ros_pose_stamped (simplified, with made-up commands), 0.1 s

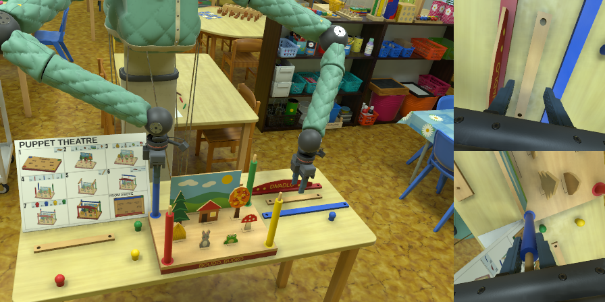R 713 -142 199, 0 0 -100, 98 -19 0, 23. L 711 423 71, 0 -1 -100, 100 -4 0, 50. Camera 1790 -391 1006, -77 35 -53, 35 93 11
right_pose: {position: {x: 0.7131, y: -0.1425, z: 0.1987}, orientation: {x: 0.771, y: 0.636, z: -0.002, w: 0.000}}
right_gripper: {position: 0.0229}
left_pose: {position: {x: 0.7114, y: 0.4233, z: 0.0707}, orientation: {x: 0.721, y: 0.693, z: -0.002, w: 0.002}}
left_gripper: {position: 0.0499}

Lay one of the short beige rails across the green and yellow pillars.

right_pose: {position: {x: 0.7129, y: -0.1428, z: 0.1984}, orientation: {x: 0.905, y: 0.425, z: -0.003, w: -0.001}}
right_gripper: {position: 0.0000}
left_pose: {position: {x: 0.7111, y: 0.4234, z: 0.0707}, orientation: {x: 0.721, y: 0.693, z: -0.002, w: 0.002}}
